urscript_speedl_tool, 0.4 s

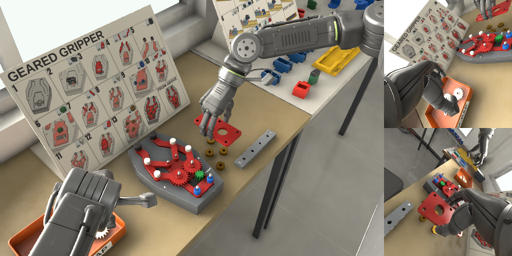R 72 612 595, 0 100 0, -67 0 -74, 55, tips 13 7 104, 20 75 105, 5 75 105, -9 35 48, -18 35 43. L -144 564 339, -1 100 0, 28 0 -96, 32, tips 13 -9 92, 13 -70 92, 5 -37 62, -8 -34 56, -18 -32 50. Base. Camera 701, 1 72 69, 100 -1 0

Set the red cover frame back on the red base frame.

speedl(in_tool([0.037, 0.183, -0.008, 0.00, 0.00, 0.00]), a=5) # right
rq_move(126) # right
set_thumb([0.000, 0.000, 0.000]) # right
set_index([0.000, 0.000, 0.000]) # right
set_middle([0.000, 0.000, 0.000]) # right
set_ring([0.000, 0.000, 0.000]) # right
set_little([0.000, 0.000, 0.000]) # right
speedl(in_tool([0.000, 0.000, 0.000, 0.00, 0.00, 0.00]), a=5) # left
rq_move(154) # left
set_thumb([0.000, 0.000, 0.000]) # left
set_index([0.000, 0.000, 0.000]) # left
set_middle([0.000, 0.000, 0.000]) # left
set_ring([0.000, 0.000, 0.000]) # left
set_little([0.000, 0.000, 0.000]) # left
set_base([0.000, 0.000, 0.000])
